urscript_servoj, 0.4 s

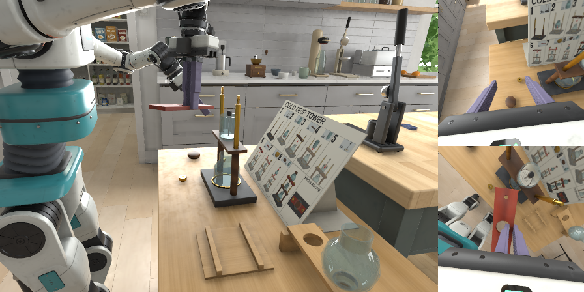R joints 104 28 -91 105 -74 101 41, 387 -115 300, -8 -14 -99, 61 -79 7, 11. L joints 55 54 -62 128 -140 83 62, 503 199 212, 61 -5 -79, -9 -100 0, 80. Torso joints 396. Base. Camera 246 -810 448, 29 89 -35, 95 -30 3
servoj([1.8230, 0.4836, -1.5950, 1.8406, -1.2845, 1.7568, 0.7147]) # right
rq_move(233) # right
servoj([0.9633, 0.9381, -1.0894, 2.2419, -2.4480, 1.4459, 1.0753]) # left
rq_move(96) # left
set_torso([0.396])
set_base([0.000, 0.000, 0.0000])

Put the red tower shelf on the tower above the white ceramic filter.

servoj([1.8471, 0.4229, -1.5456, 1.7176, -1.2907, 1.7712, 0.3598]) # right
rq_move(254) # right
servoj([0.9658, 0.9385, -1.0874, 2.2432, -2.4439, 1.4483, 1.0748]) # left
set_torso([0.395])
set_base([0.000, 0.000, 0.0001])
